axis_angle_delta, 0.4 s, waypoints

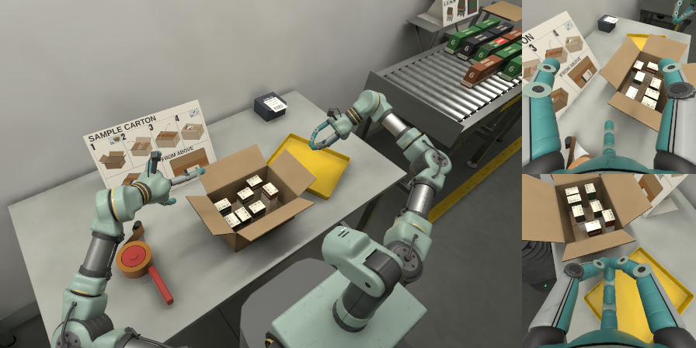R 511 -401 232, 25 72 -64, 71 -59 -39, 0, tips 0 -7 146, 7 4 147, -6 4 147. L 589 87 306, 42 -77 -47, -65 -62 44, 142, tips 0 82 147, 71 -41 147, -71 -41 147. Base. Camera -24 304 1015, 51 -44 -74, -60 -79 6

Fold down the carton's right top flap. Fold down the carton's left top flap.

right position: -0.1 1.4 -6.0; thumb: 0.0 0.3 -0.2; index: -0.4 -0.2 -0.2; middle: 0.5 -0.2 -0.3
left position: -0.1 -1.6 -6.0; rotation: -1.00 0.06 0.01 0.2
base: 0.0 0.0 0.0
